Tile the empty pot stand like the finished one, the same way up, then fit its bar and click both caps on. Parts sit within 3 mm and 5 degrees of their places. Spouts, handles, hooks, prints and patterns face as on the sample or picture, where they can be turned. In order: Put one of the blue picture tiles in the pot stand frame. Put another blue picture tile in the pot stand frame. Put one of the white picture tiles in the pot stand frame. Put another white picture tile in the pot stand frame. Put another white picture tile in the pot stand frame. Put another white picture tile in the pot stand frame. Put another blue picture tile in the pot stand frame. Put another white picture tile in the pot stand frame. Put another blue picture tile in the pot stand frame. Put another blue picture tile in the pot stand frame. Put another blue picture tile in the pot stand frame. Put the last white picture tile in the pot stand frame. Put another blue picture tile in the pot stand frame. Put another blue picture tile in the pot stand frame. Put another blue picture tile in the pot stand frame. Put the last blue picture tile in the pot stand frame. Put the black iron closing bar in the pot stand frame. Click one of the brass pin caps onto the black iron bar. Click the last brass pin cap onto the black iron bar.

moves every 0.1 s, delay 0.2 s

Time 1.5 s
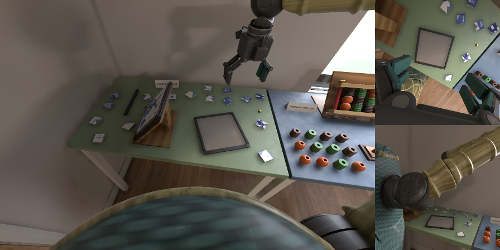C550 R553585373500600500599500513112e650509305

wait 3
Re500497501
hold
Re500494503
R499501499e500493503
Re500491504
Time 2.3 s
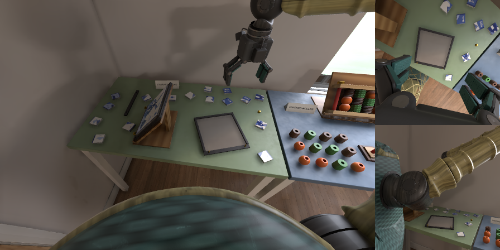C550 R553588373500600500599500513112e650509305

R499501500e500491504
Re500489504
Re500489505
R500500500e500488505
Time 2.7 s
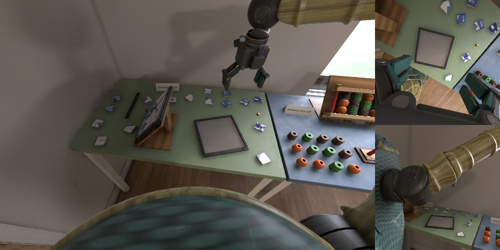C550 R553593373500600500599500513112e650511307

Re500487506
Re500486506
Re499485506
Re499485506
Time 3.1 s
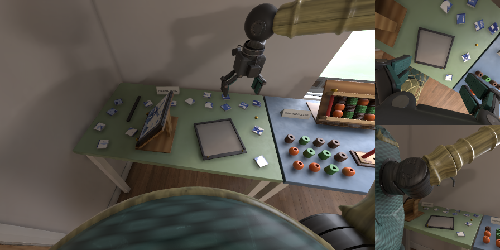C550 R553600373500600500599500513112e650514309

R500501500e499485507
Re499485507
Re499485507
Re498485507
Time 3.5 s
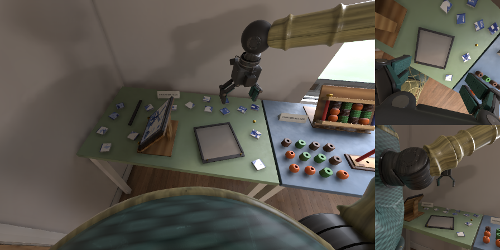C550 R553610373500600500599500513112e649516312

Re498485507
Re498486508
Re498485508
Re497485508
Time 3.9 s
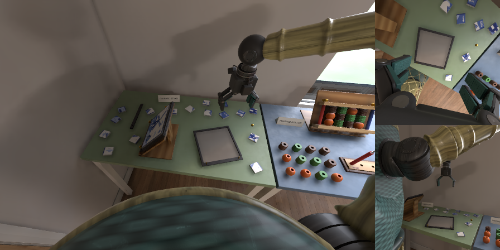C550 R553618373500600500599500513112e649518315

Re497486508
Re497486508
Re497486509
Re497486509
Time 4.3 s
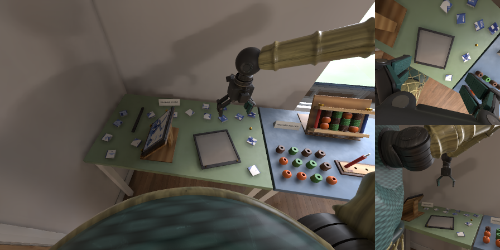C550 R553628373500600500599500513112e647520319

Re497486509
Re497486509
Re497488508
Re497491506
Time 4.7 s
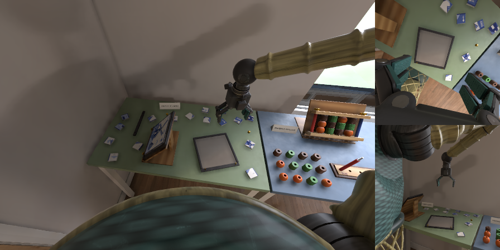C550 R553637373500600500599500513112e646524322

R500499500e498493504
Re498494504
hold
Re498495503
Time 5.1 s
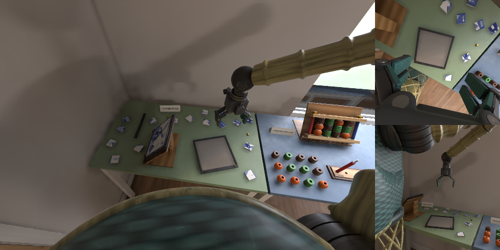C550 R553643373500600500599500513112e645525325

hold
hold
hold
hold
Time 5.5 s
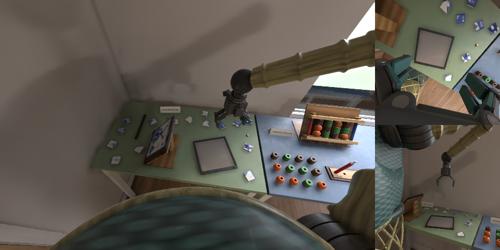C550 R553645373500600500599500513112e645526326

hold
B500500501
B500500508
B500500522
R498499501 B500500537
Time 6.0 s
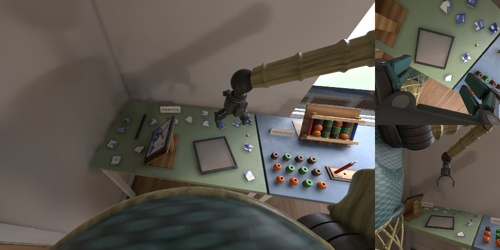C550 R553645373499600500599500513112e645526326

R497500502500500499500 B500500550
R497500501 B500500560
B500500568
B500500572
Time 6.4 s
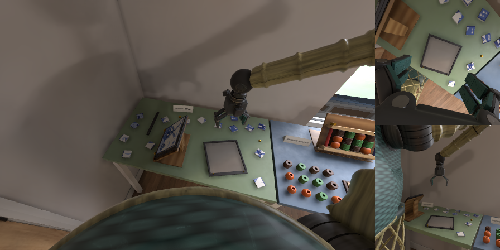C550 R553645373500600500599500513112e647526323

B500500571
B500500567
B500500560
B500500549
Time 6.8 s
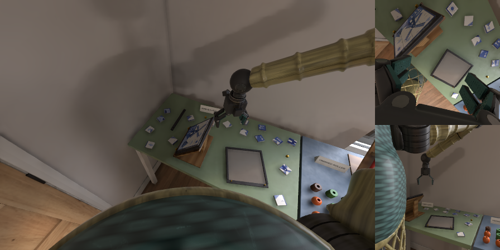C550 R553645373500600500599500513112e644525327

B500500535
B500500520
R501499499
R502499499
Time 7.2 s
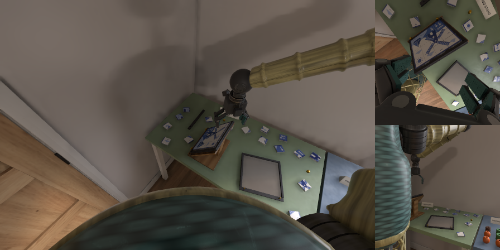C550 R553645373500600500599500513112e645525326

hold
hold
hold
R502501501500501500460
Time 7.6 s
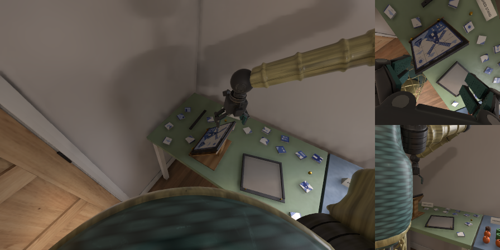C550 R553645373500600500599500513112e644525327

R506503503500502500460
R513508506500503500460
R520513510500505500471
R529519515500508500500e514515493
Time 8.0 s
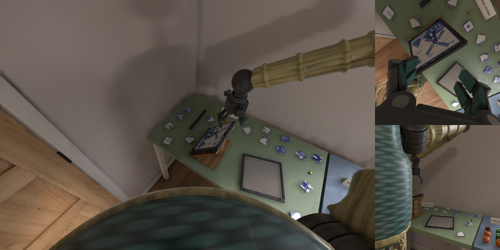C550 R555646374500600500599500511079e645526326

R536523520500510500500e516520493
R542526522500512500500e517520492
R545528524501513500500e515519492
R546529524501513499500e513520494
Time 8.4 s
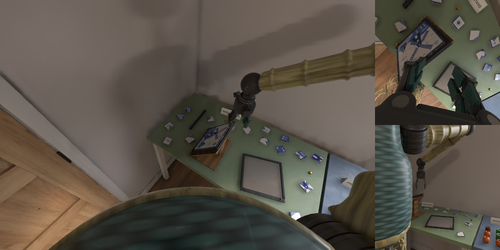C550 R568655381500600500600500498063e650532324

R546529524500513499500e511520496
R546528525501513500500e509518497
R546529525501513500500e507519499
R547529525501513499500e505518501
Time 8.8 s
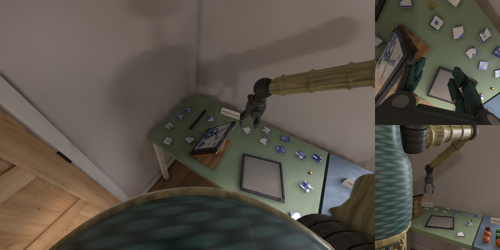C550 R591669393499600500597500476063e657543320

R546529525501513499500e502518504
R546528525501513499500e501518505
R545528525501513500500e499519508
R545529525501513500500e498519509
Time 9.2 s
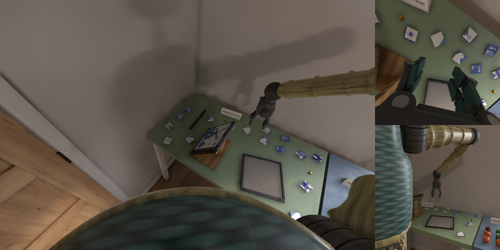C550 R611682403500600500591500458063e659551322

R545530524501513500500e496522512
R542532523501512500500e494524514
R538533522501511499500e492524515
R532534518501509499500
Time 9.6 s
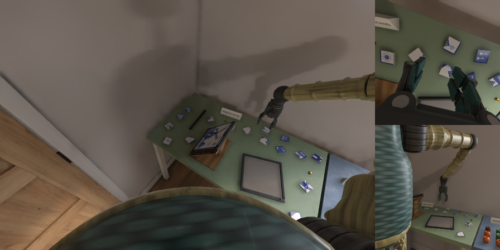C550 R631696414499600499581500441063e657560326

R524533515501507500500
R514528509501505500500
R507522505
R501513502
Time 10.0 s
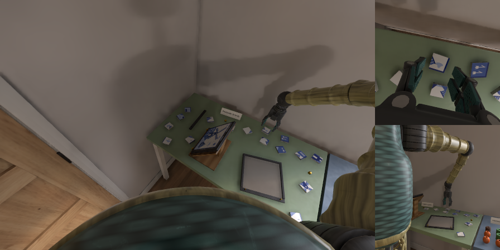C550 R643709419499600499574500433063e654569331

R499506501
R498502500
hold
hold
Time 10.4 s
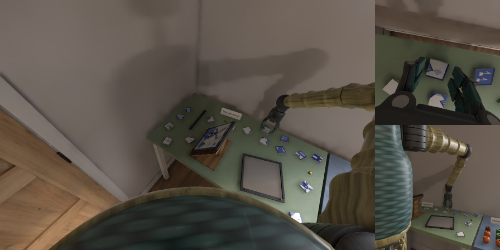C550 R644714420500600500573500432063e652573334

hold
hold
hold
R498498500
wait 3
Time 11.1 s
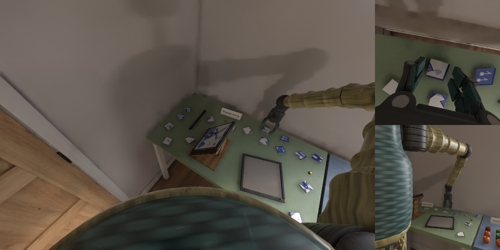C550 R643714420500600500573500432063e651573335

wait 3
R500505499500501499500
R500511499500502499500e498508502
R499513500
R500511500500500500481
R500506500
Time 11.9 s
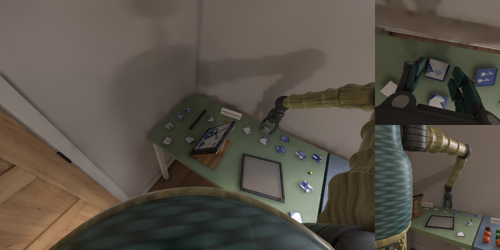C550 R644717420500600500572500431063e651575336

R500501499
hold
hold
R499499500500500500493
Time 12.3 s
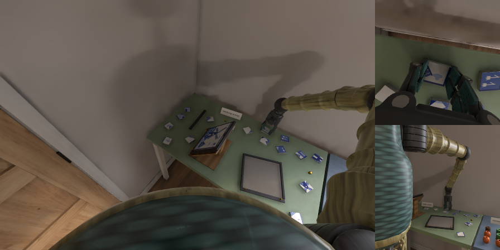C550 R644719420500600500572500431049e650576336

R499499500500500500504
hold
hold
R499495499
R499491499
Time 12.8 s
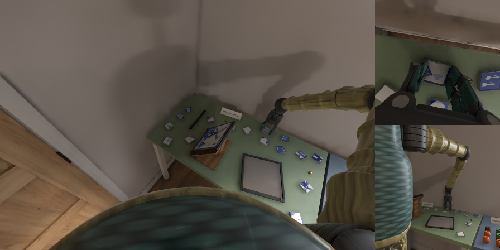C550 R644719420500600500572500431049e650576336

R499483498500498500500
R498475496500494500500
R494468492500487500500e513480484
R491467488499481500500e515482481
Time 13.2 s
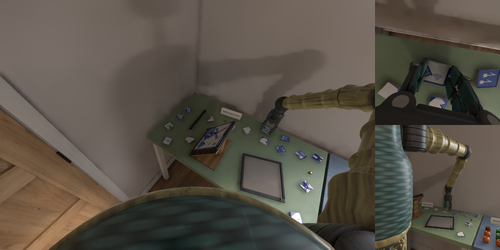C550 R643716420500600500573500432049e651574335

R488473484499474500500e515487481
R487481480499468500500
R485490478500464500500
R484496477499462500500
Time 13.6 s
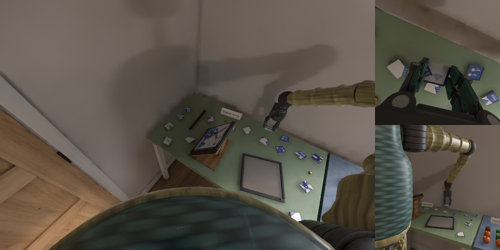C550 R639703414500600500592500460049e659565325

R483499477499462500500e509501488
R483499478499462500500e510502486
R484500477500462500500
R484500477500462500500
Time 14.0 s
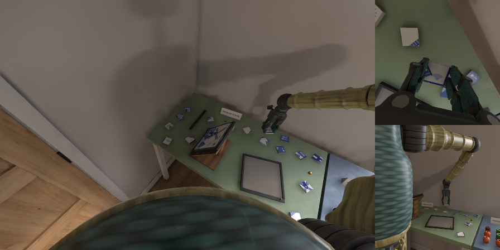C550 R632701404500600500599500516049e663564319

R483499477499461500500e507499489
R483499477499462500500e507501489
R483500477499462500500e507500489
R483500477500462500500e505501492
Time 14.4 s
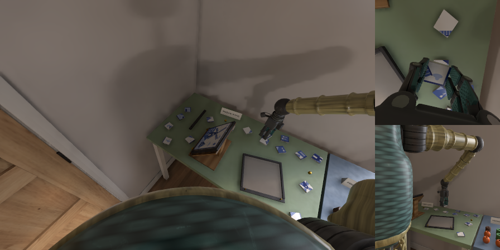C550 R625701395501600500574500568049e666564314

R484500477499462500500e504499493
R484499477499462500500e504500493
R483499478499462500500e504499493
R483500477500462500500e503498494
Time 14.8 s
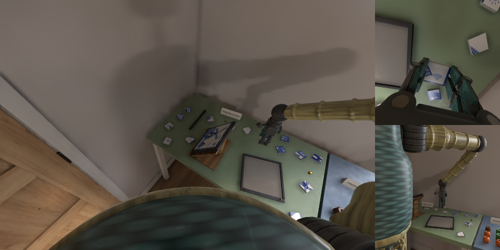C550 R619701386501600500532500595049e668564311

R484500477500462500500e503499494
R484499477499462500500e502499496
R483500477499462500500e502499496
R483500478499462500500
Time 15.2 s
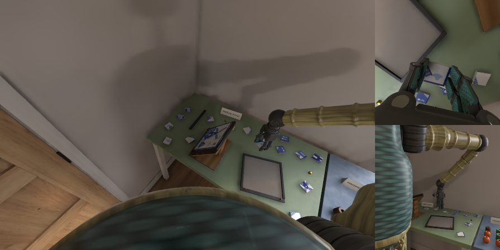C550 R612701376501600501475500597049e669563308

R484503478499462500500
R484507479499464500500e497497506
R486513481499469500500e495500510
R488517484500474501500e492503513
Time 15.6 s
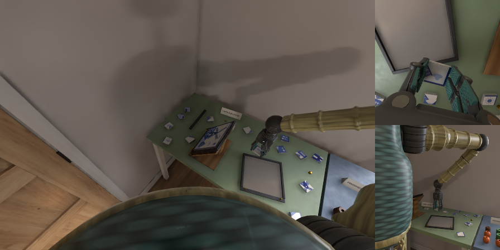C550 R605701367501600500426500568049e669561308

R492519489500482501500e492503514
R495517493500489500500e493506512
R497512497500495500500e494504510
R499508499
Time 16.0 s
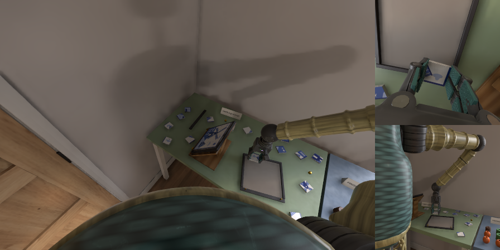C550 R600710360500600500406500533049e666563315

hold
hold
hold
hold
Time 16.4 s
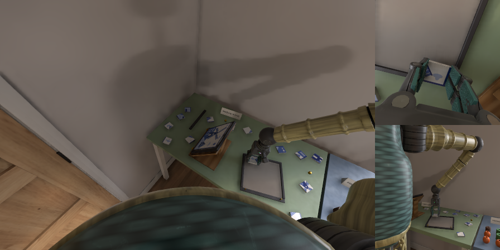C550 R599712359500600500405500530049e665564316

hold
R500500500
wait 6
R500503498500499500500
R500507497499498500500
R499508499
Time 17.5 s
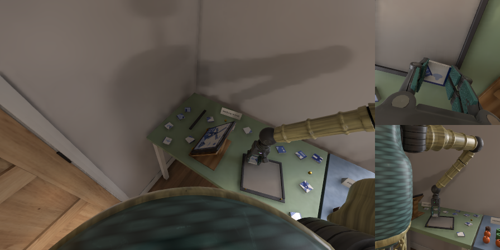C550 R599713359500600500405500530049e665564317

R499507501500499499500
R500505503
R501504503
R500503502
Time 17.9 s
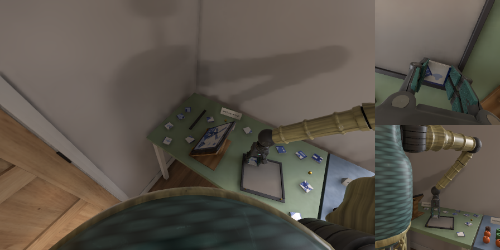C550 R600716359501600499404501528049e663565319

R500502501500500500510
R500502500500500500506
hold
hold
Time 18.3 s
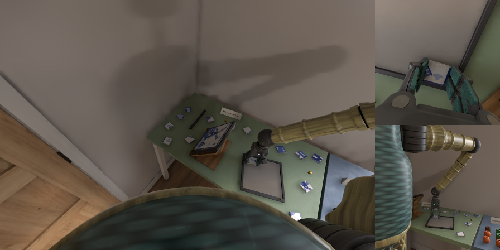C550 R600717360501600499404501528058e662565321

R499499500501500501500
R500496500502500508500e517505476
R501493500504500514500e526506461
R498494500504500514500e520507468
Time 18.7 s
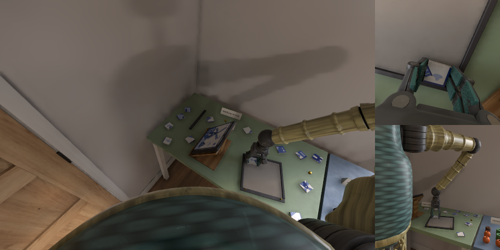C550 R600717360499600500404499528055e663565320

R492496502503500510500
R489498504502500505500
R489499502
R492499500500500500500
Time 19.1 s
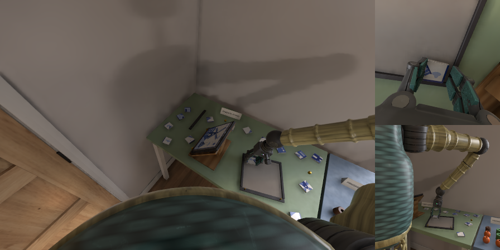C550 R597715361481598505406480528056e669568309

R495499500
hold
hold
R502500500
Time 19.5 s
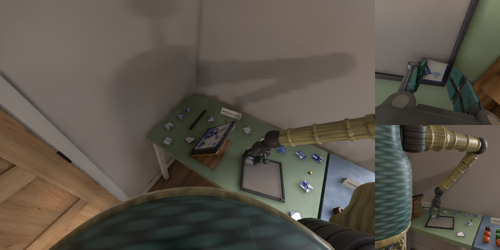C550 R596715361481598505406480528056e669568311

R502498499
R501495499
R500491501500501500500
R501485505499504500500
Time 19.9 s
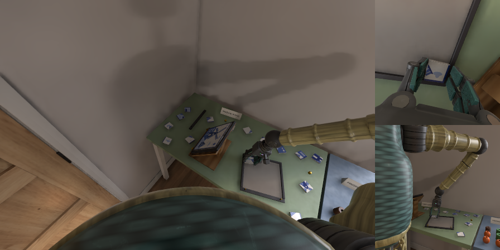C550 R596714361481598505406480527056e670568309

R501480510499507500507
R502476520498513499500e503493494
R502475530496520499500
R503481540495527499500
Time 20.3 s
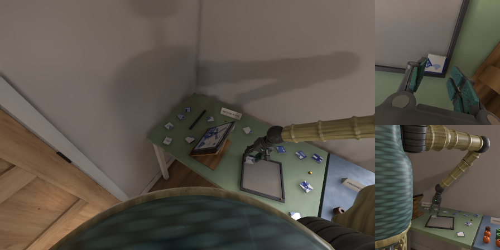C550 R597708364481598506409480535061e671566306

R503488547494532499500
R502494551494534500500e479494533
R500497551494535501500e478500533
R495499549495535502500
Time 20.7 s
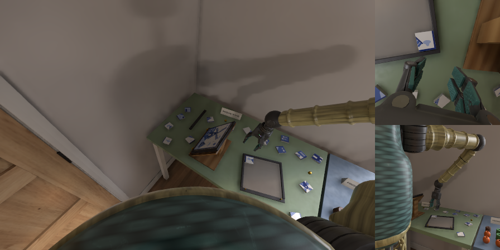C550 R599701382485599505431486571063e667562313

R489499548495535503500
R482499546495535504500
R476500543496535504500e473504531
R471502540497534505500e472505530
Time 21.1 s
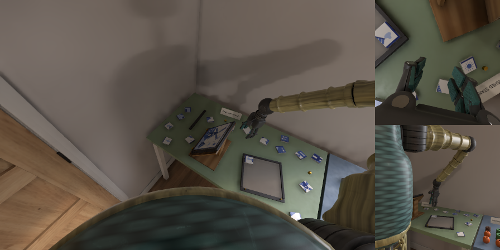C550 R597701404483599504477493597062e656562328

R470505537498532505500e471503528
R472510532499528505500e473506525
R476514526499523504500e475508522
R484516517500516503500e481510517
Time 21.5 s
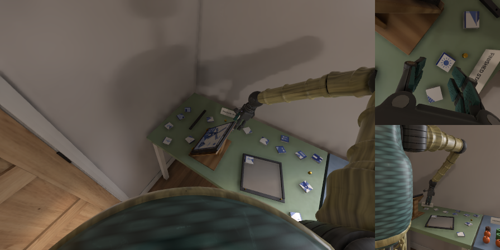C550 R585702421479597508527498596062e643563342

R490516509501509501500e488511511
R496512503501504501500e494506505
R498507500e498505502
R500502500
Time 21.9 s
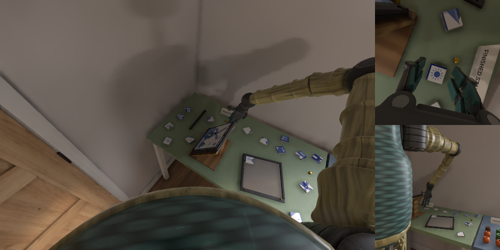C550 R579710428478597511547501588063e635568349

hold
hold
hold
hold
hold
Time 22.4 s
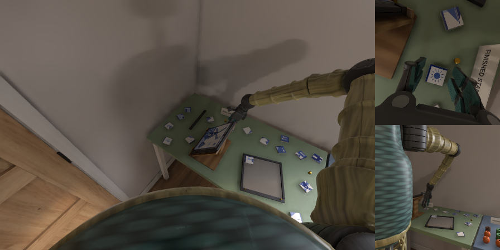C550 R579711428477597512547500588063e635569350

hold
R502506500500501500500
R504513500500502500500
R503517499
R500515499500501500481
R499508500
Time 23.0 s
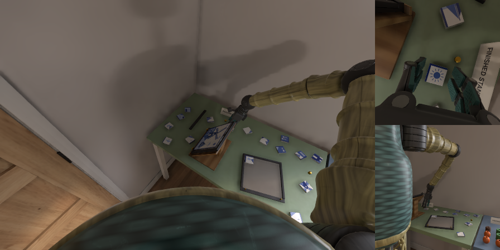C550 R580714428477597512548501588062e634572351

R500502501
hold
hold
R500499500500500499494
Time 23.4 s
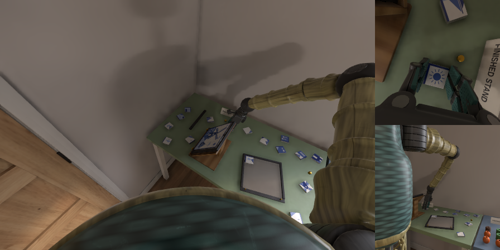C550 R580718428477597512549501587049e633574351

hold
hold
hold
R499496499
